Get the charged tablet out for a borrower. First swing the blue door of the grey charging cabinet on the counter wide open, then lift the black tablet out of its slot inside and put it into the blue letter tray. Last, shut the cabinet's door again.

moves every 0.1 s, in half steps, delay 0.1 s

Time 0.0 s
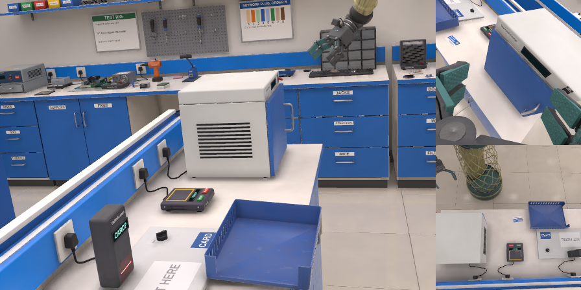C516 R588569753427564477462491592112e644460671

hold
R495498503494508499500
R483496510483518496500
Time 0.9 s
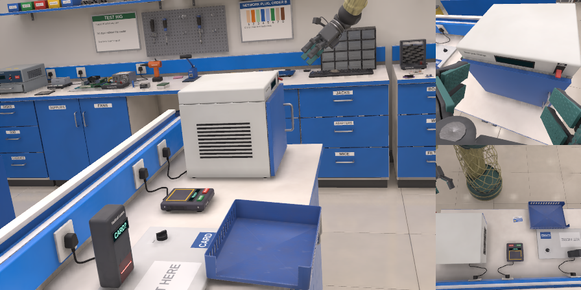C516 R572567760423563490524544586102e646455678

R455512513443570496500
R462520511445570498490
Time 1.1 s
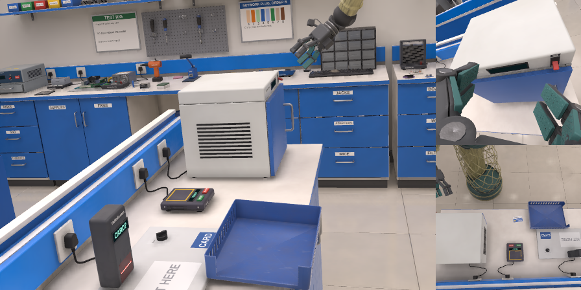C516 R567569762422563496546560565092e647453681

R469526509446570501500
R478536507445572505490
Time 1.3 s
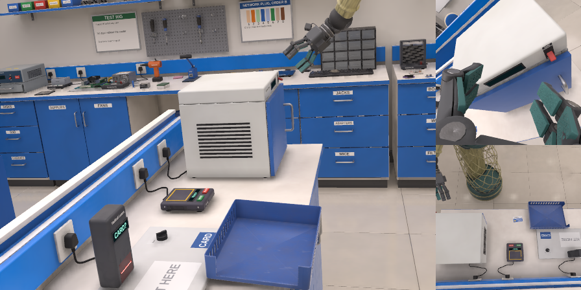C516 R564570763422563502557569545083e647452682

R487546503447572507500
R494552500449572508491
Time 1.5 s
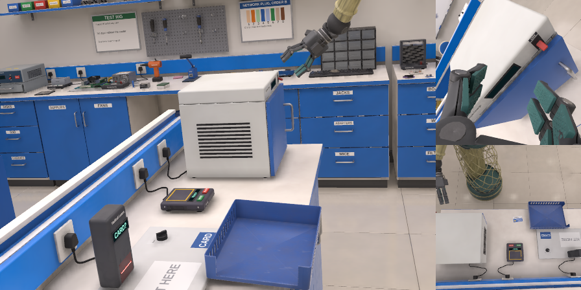C516 R562576763423563512563577505074e645452685

R502558500448570509500
R508562502449572514490
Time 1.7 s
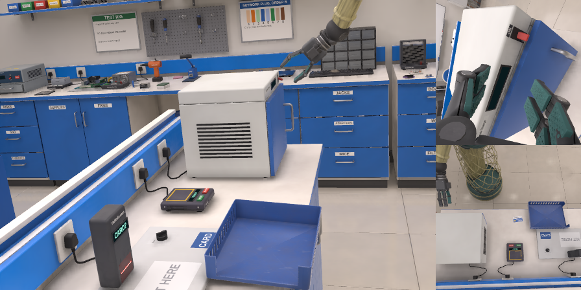C516 R561581763425563519560577481065e645452685

R511566505450572516500
R513572507450570518491
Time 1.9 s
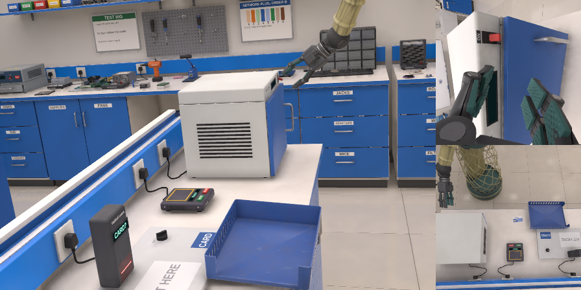C516 R562590764428564528542572444055e639456686

R517574513449570520500
R523576522449570522500
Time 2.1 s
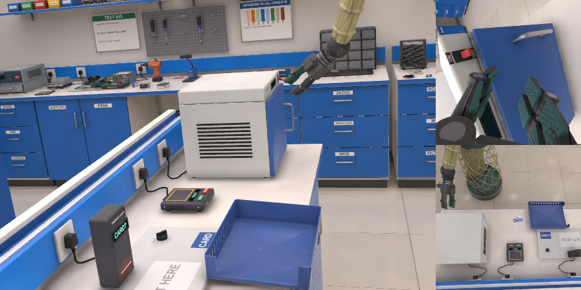C516 R564598765432565534519561423046e634459689

R529578530450570526500
R534578538449570528500
